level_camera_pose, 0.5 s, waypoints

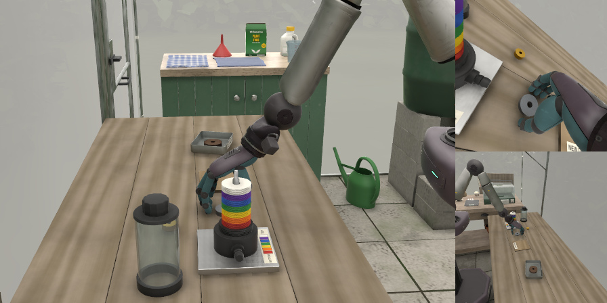R -3 485 976, 0 100 0, -100 0 4, 60, tips 15 10 124, 21 84 125, 4 84 125, -12 85 122, -27 83 111. Base. Camera 499, 0 35 94, 100 0 0
R499621494500600500400500504060t500500500i500500500m500500500r500500500l500500500 B500500500

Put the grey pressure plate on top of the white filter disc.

R499621494501600500400501504043t500508500i500491500m500491500r500490500l499504499
